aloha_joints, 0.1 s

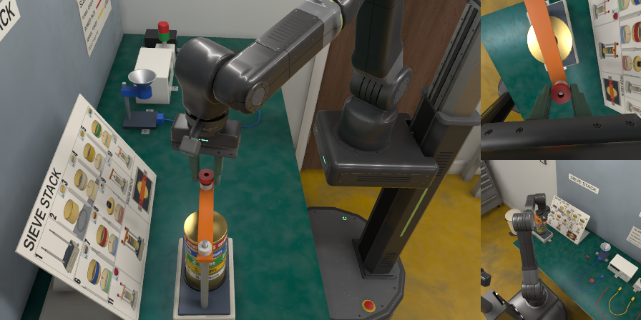R joints -47 39 65 0 76 146, 498 369 1065, 0 0 -100, 99 -17 0, 29. Torso joints 476. Base. Camera 485 902 1602, -7 -73 -68, -100 3 6
[-0.813, 0.675, 1.135, 0.000, 1.334, 2.552, 0.26, 0.476, 0.000, 0.000, 0.000]

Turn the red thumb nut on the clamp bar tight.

[-0.813, 0.674, 1.138, -0.001, 1.329, 2.906, 0.40, 0.476, 0.000, 0.000, 0.000]
